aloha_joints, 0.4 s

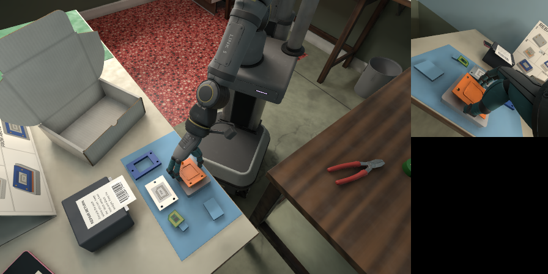R joints -25 33 -23 110 -61 3 105, 566 23 34, 14 19 -97, 86 -51 2, 54, tips 13 5 105, 18 71 105, 4 71 105. Torso joints 506. Base. Camera 824 176 604, -54 -22 -81, -41 91 2
[-0.434, 0.577, -0.403, 1.922, -1.070, 0.055, 1.833, 0.67, 0.013, 0.005, 0.105, 0.018, 0.071, 0.105, 0.004, 0.071, 0.105, 0.506, 0.000, 0.000, 0.000]

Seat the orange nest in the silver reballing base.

[-0.268, 0.554, -0.182, 1.874, -1.073, 0.227, 1.718, 0.63, 0.013, 0.006, 0.105, 0.018, 0.068, 0.106, 0.004, 0.070, 0.106, 0.505, 0.000, 0.000, 0.000]
